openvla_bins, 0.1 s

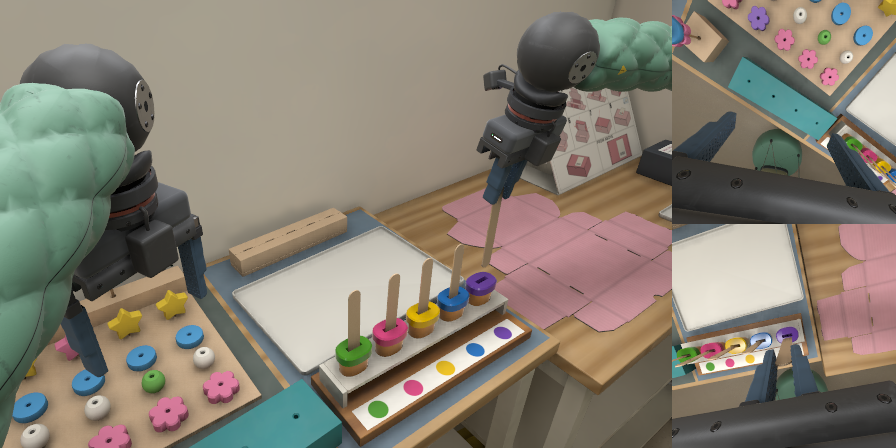R 235 -47 716, -11 74 67, 82 -31 48, 18. L -178 91 472, 1 85 53, 53 -46 71, 110. Camera 601, -1 -84 -54

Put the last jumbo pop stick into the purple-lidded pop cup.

128 135 132 128 127 127 23 128 128 128 128 128 128 255
